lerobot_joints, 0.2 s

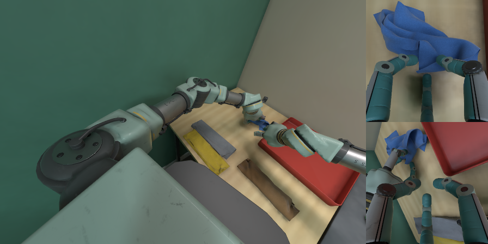R joints 87 28 -105 107 -154 64 72, 591 -37 100, 57 30 -77, -80 -3 -60, 25, tips 0 -21 147, 18 11 147, -18 10 147. L joints 79 10 -103 57 -130 50 -28, 734 38 30, 56 -17 -81, 13 -95 29, 37, tips 0 27 147, 23 -13 147, -23 -13 147. Torso joints 361. Base. Camera 87 48 591, 49 41 -77, 64 -77 0
{"right_j1.pos": 86.8, "right_j2.pos": 28.4, "right_j3.pos": -105.0, "right_j4.pos": 107.0, "right_j5.pos": -154.3, "right_j6.pos": 64.4, "right_j7.pos": 72.4, "right_grip.pos": 18, "right_thumb_x.pos": 0.0, "right_thumb_y.pos": -20.7, "right_thumb_z.pos": 146.5, "right_index_x.pos": 17.9, "right_index_y.pos": 10.6, "right_index_z.pos": 147.0, "right_middle_x.pos": -18.0, "right_middle_y.pos": 10.2, "right_middle_z.pos": 146.8, "left_j1.pos": 79.2, "left_j2.pos": 10.4, "left_j3.pos": -102.6, "left_j4.pos": 56.7, "left_j5.pos": -130.3, "left_j6.pos": 50.2, "left_j7.pos": -28.1, "left_grip.pos": 26, "left_thumb_x.pos": 0.0, "left_thumb_y.pos": 26.7, "left_thumb_z.pos": 146.6, "left_index_x.pos": 22.8, "left_index_y.pos": -13.3, "left_index_z.pos": 146.9, "left_middle_x.pos": -23.3, "left_middle_y.pos": -13.3, "left_middle_z.pos": 146.8, "t1.pos": 361.4, "forward.pos": 0.0, "left.pos": 0.0, "turn_left.pos": 0.0}

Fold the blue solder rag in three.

{"right_j1.pos": 86.8, "right_j2.pos": 28.3, "right_j3.pos": -105.0, "right_j4.pos": 107.0, "right_j5.pos": -154.3, "right_j6.pos": 64.4, "right_j7.pos": 72.4, "right_grip.pos": 18, "right_thumb_x.pos": 0.0, "right_thumb_y.pos": -20.6, "right_thumb_z.pos": 146.6, "right_index_x.pos": 17.9, "right_index_y.pos": 10.7, "right_index_z.pos": 146.9, "right_middle_x.pos": -18.1, "right_middle_y.pos": 10.2, "right_middle_z.pos": 146.9, "left_j1.pos": 79.0, "left_j2.pos": 9.3, "left_j3.pos": -102.2, "left_j4.pos": 53.9, "left_j5.pos": -128.7, "left_j6.pos": 49.7, "left_j7.pos": -30.2, "left_grip.pos": 26, "left_thumb_x.pos": 0.0, "left_thumb_y.pos": 26.6, "left_thumb_z.pos": 146.6, "left_index_x.pos": 23.1, "left_index_y.pos": -13.6, "left_index_z.pos": 147.0, "left_middle_x.pos": -23.8, "left_middle_y.pos": -13.4, "left_middle_z.pos": 147.1, "t1.pos": 361.4, "forward.pos": 0.0, "left.pos": -0.1, "turn_left.pos": 0.0}
